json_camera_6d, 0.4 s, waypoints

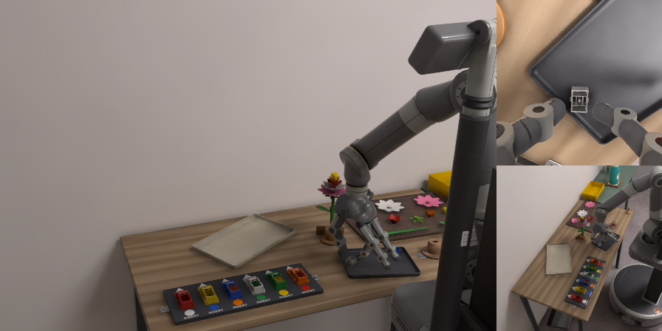R 294 240 1587, 0 93 36, 77 23 -59, 28, tips 0 -27 176, 30 122 160, 0 24 178, -30 125 157. Camera 845, 0 -93 -36
{"arm": {"position": [0.294, 0.240, 1.587], "rotation": [0.637, -0.272, 0.721, 0.771, 0.229, -0.594], "gripper": 0.028, "thumb": [0.000, -0.027, 0.176], "index": [0.030, 0.122, 0.160], "middle": [0.000, 0.024, 0.178], "ring": [-0.030, 0.125, 0.157]}}

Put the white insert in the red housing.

{"arm": {"position": [0.303, 0.246, 1.580], "rotation": [0.629, -0.281, 0.725, 0.775, 0.158, -0.612], "gripper": 0.027, "thumb": [0.000, -0.027, 0.176], "index": [0.030, 0.125, 0.156], "middle": [0.000, 0.024, 0.178], "ring": [-0.030, 0.124, 0.157]}}
